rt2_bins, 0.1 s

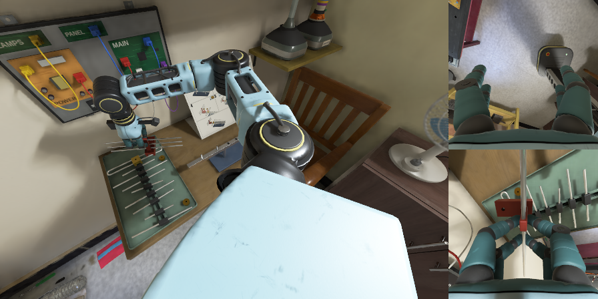R 516 -287 978, 20 -10 -98, -55 81 -19, 3, tips 19 -8 129, 19 11 131, -19 4 130, -19 -5 130. L 304 440 1112, 0 0 -100, 0 -100 0, 112, tips 19 66 131, 19 -66 131, -19 -66 131, -19 66 131. Base. Head -66 52. Camera 83 -68 1415, 25 -56 -79, -91 -41 0

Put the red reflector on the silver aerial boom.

0 115 124 132 132 130 106 255 128 128 128 128 128 128 128 128 128 128 128 128 128 128 128 128 128 128 0 128 128 128 128 128 128 128 128 128 128 128 128 128 128 128 128 128
